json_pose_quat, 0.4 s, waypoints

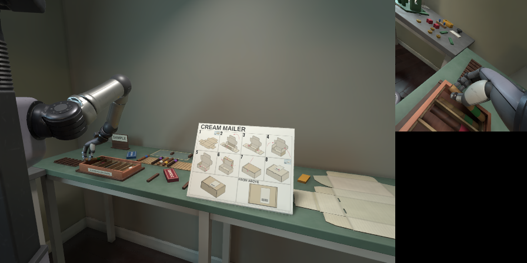R 465 -58 59, -29 17 -94, 48 88 1, 12, tips 13 28 105, 20 52 106, 5 52 105, -9 36 48. Base. Camera -616 -473 411, 97 -14 -20, -14 -99 1
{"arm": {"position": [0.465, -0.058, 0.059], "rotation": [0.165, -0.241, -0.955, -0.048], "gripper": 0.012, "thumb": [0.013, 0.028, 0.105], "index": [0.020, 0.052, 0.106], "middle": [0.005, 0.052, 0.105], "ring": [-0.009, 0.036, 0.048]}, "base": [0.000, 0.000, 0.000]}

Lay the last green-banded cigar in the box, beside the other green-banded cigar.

{"arm": {"position": [0.467, -0.058, 0.054], "rotation": [0.165, -0.242, -0.955, -0.048], "gripper": 0.022, "thumb": [0.013, 0.022, 0.105], "index": [0.020, 0.058, 0.106], "middle": [0.005, 0.057, 0.106], "ring": [-0.008, 0.034, 0.049]}}
